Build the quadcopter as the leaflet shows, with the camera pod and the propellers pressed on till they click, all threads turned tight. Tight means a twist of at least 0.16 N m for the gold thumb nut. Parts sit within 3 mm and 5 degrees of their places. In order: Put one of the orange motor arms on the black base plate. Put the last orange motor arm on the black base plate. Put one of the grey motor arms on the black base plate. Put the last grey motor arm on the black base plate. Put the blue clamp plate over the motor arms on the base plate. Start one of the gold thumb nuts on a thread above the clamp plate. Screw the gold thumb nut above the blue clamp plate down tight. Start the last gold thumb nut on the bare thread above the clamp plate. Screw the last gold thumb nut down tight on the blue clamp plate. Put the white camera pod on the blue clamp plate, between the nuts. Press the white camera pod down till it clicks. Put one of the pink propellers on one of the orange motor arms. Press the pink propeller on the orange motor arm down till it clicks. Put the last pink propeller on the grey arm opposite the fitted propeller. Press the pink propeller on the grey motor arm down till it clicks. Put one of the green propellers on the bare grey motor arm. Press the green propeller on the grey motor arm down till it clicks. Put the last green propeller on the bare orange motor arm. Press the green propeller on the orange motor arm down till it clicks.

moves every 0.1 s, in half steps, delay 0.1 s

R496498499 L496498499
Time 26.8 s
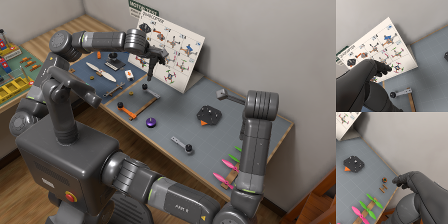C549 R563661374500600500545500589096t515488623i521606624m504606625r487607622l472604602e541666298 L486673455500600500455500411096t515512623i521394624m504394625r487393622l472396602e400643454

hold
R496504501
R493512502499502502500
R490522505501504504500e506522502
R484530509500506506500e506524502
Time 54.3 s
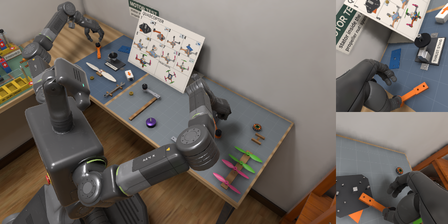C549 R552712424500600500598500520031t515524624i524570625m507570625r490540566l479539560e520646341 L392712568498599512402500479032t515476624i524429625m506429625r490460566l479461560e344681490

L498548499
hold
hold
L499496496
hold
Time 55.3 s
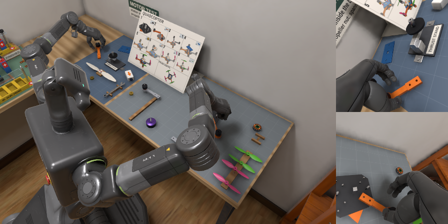C549 R552712424500600500598500520031t515524624i524570625m507570625r490540566l479539560e520646341 L392724569497599512402500479032t515476624i524429625m506429625r490460566l479461560e342682489

L501534496
L501524496
L501512496
hold
L499498497
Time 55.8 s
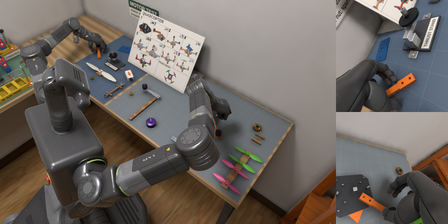C549 R552712424500600500598500520031t515524624i524570625m507570625r490540566l479539560e520646341 L392731568498599512402501479032t515476624i524429625m506429625r490460566l479461560e341682489

Lt500498500i500502500m500502500
Lt500492500i500508500m500508500
Lt500489500i500511500m500511500
Lt500496499i500502499m500502499
Lt502479493i499510497m500509496r500499498l500500498
Lt500498500i500504500m500504500r499500500l500500499
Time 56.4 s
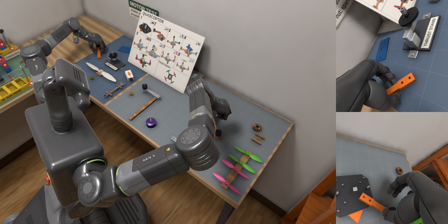C549 R552712424500600500598500520031t515524624i524570625m507570625r490540566l479539560e520646341 L392731569498599512402501479014t515468624i524438625m506438625r490460566l479461560e341682489

Lt499505501i500498501m500498501
Lt501484494i498507497m500506497r500500499l500500499
Lt505464481i497515493m499515492r500500497l501500497
Lt507456473i496524489m499523488
Li497525488m499524487r500500497l501499497
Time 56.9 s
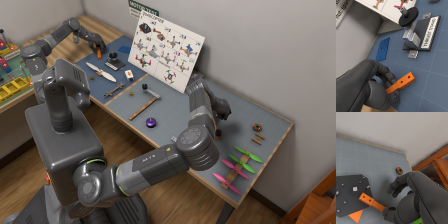C549 R552712424500600500598500520031t515524624i524570625m507570625r490540566l479539560e520646341 L392731569498599512402501479008t516462622i523439624m506439624r490460564l479461558e341682489

Lr500500497
Lt506460476i495522490m499521489l500500498
Lt504464479i498521491m500518491r500499497l500500498
Lt502467482i499519492m499515492l500499498
L501490498t501470485i499518493m500513493r500499497l500499498
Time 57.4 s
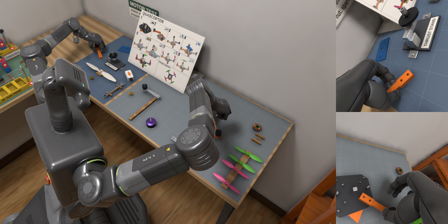C549 R552712424500600500598500520031t515524624i524570625m507570625r490540566l479539560e520646341 L392731569498599512402501479007t518463623i521439625m506442624r490460560l479460554e341682489

L501484498t500473487i499516493m502511494l500499498
L501478496t500475489i499515495m500511495r500499498
L499474496t499477490i499514495m499510495l500499499
L499464497496500499500t499478490i499513495r500499499
L498458499492500499500t500478491i499512496m499510495r500498499
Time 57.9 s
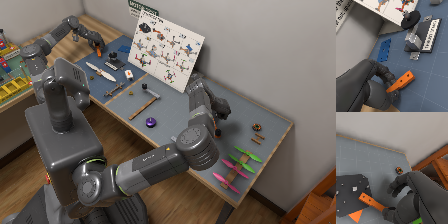C549 R552712424500600500598500520031t515524624i524570625m507570625r490540566l479539560e520646341 L392727568498599512402501479008t516463623i523440625m507441624r490458556l478458551e342682489

L501460498492500499500i499511496
L501464498494500500500t502477490i498512496m499512494
L501476498
L499488497498500499500
hold
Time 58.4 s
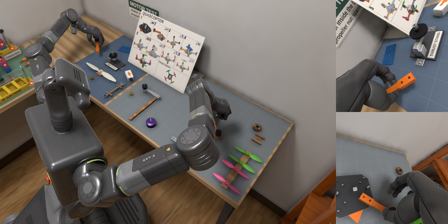C549 R552712424500600500598500520031t515524624i524570625m507570625r490540566l479539560e520646341 L392720569499600507402500479008t515463623i523440625m507440624r490457556l478458551e345682491

hold
hold
R485490470500492500500 L501464496
R469480441500482500500 L502430494
R453468408500474500500 L511392487500498500500
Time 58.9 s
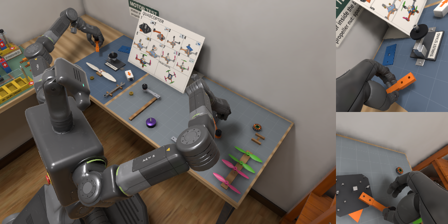C549 R550711421500600500597500523031t515524624i524570625m507570625r490540566l479539560e520645334 L392716569499600506402501479008t515463623i523440625m507440624r490457556l478458551e347681492

R443464392500468500500e489484370 L522380474500494500500
R437460382500464500500e481496356 L546394452500484500500
R434460383499464502500e475512356 L570422431500476500500
R435460381499464502500e468532352 L588452414500470500500
R436462383499464502500e468560358 L597472406501470498500
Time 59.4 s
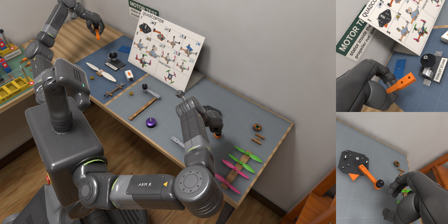C549 R536702394501600500587499550031t515524624i524570625m507570625r490540566l479539560e515646298 L403693558499600506406501467008t515463623i523440625m507440624r490457556l478458551e345680491

R438462384499464502500e462578369 L600486403499468497500
R440464389497466501500e459586383 L600488403499468497500
R452470410497472501500e464576414 L600488403499468497500
R465478433497480501500 L602486405499466497500
R482488465499488502500 L602488404497466497500
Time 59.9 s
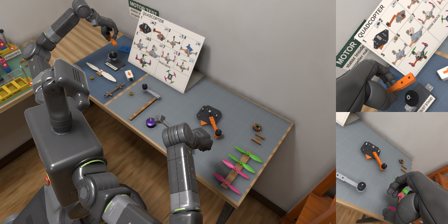C549 R522695370501600500572499570032t515524624i524570625m507570625r490540566l479539560e508662275 L425689537498600506416502445008t515463623i523440625m507440624r490457556l478458551e346680491

R494494487 L602488405497468497500e576482532
L602488405498468499500e593474531
L599488407500468500500
L600490405499466497500
L600496403499466497500
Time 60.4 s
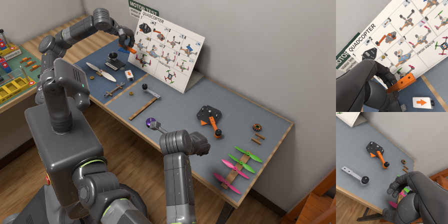C549 R520693366500600500568500574032t515524624i524570625m507570625r490540566l479539560e505666271 L450687513498600505435502424008t515463623i523440625m507440624r490457556l478458551e366675498

L600500403499466497500e637454500
L601502401500468500500e627430486
Re500500500 L598504404501468498500e619410466
L598506404501468498500e620406450
L598508404499466497500e618400430
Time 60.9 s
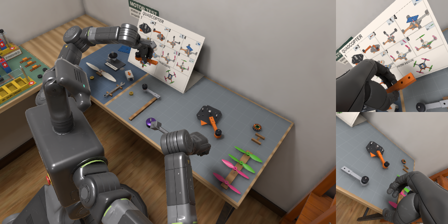C549 R520693366500600500568500574032t515524624i524570625m507570625r490540566l479539560e505666271 L476687489498600504459502409008t515463623i523440625m507440624r490457556l478458551e398662497

L598508404499466497500e620406412
L595508405501468498500e616412393
L595508407501468498500e615434383
L597508406501468498500e619470380
L597510406501468498500
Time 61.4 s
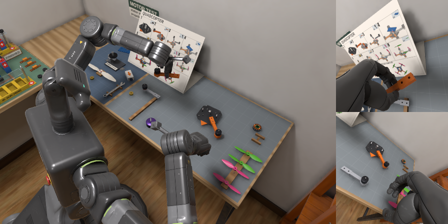C549 R520693365500600500568500574032t515524624i524570625m507570625r490540566l479539560e505666271 L501690465497600503487503401008t515463623i523440625m507440624r490457556l478458551e427640474

R497498501 L597516406501468498500
L594526409501470496500e614570382
L579556421501474496500e597596400
L558588441501480498500e570602422
L532614467501488498500e548594457
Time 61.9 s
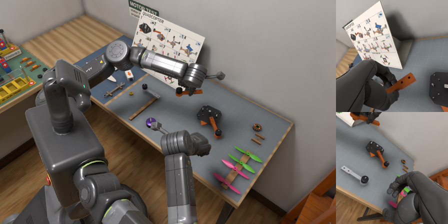C549 R521693365500600500568500574032t515524624i524570625m507570625r490540566l479539560e505666271 L526699441498600504515504401008t515463623i523440625m507440624r490457556l478458551e459657442

L513618487t503477490i499512495m499513493e526584492
L501600498
L496572501
L496536501t502475490
L497512501t502475489
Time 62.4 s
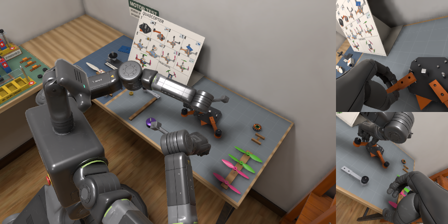C549 R520693366500600500568500574032t515524624i524570625m507570625r490540566l479539560e505666271 L529724438498600504519504402008t516464623i524441625m507440624r490457556l478458551e462671442

hold
Li498511496
hold
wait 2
R495496503 L495496503500498500500t502476490m498512494
hold
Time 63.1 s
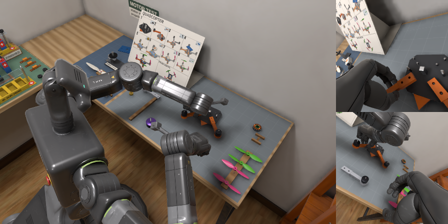C549 R520693365500600500568500574032t515524624i524570625m507570625r490540566l479539560e505666271 L529724438498600504519504402008t516464623i524441625m507440624r490457556l478458551e462671442

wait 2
R497498501
hold
L497502501497500501500
L499512504495502503500
L499516504
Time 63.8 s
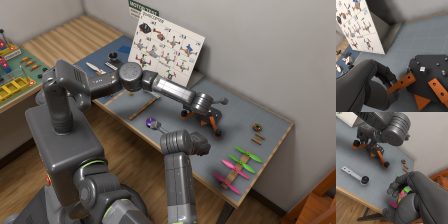C549 R520693366500600500568500574032t515524624i524570625m507570625r490540566l479539560e506665271 L529726439497600502519503402008t515464623i524440625m505440624r490457556l478458551e462672443

L499508504
hold
hold
hold
L497500501
hold
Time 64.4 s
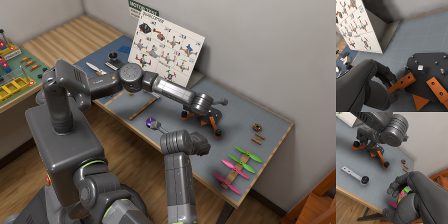C549 R520693366500600500568500574032t515524624i524570625m507570625r490540566l479539560e506665271 L529727439497600502518502402008t515464623i524440625m505440624r490457556l478458551e462673443

L497500501
L497500501
L497502501e503514499
L496504499e502518501
L496506501
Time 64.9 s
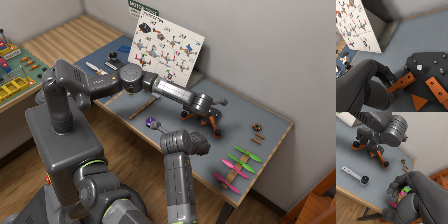C549 R520693366500600500568500574032t515524624i524570625m507570625r490540566l479539560e506665271 L529728439497600502519502402008t515464623i524440625m505440624r490457556l478458551e462674443

L497506501
L497506501
hold
hold
L497500501
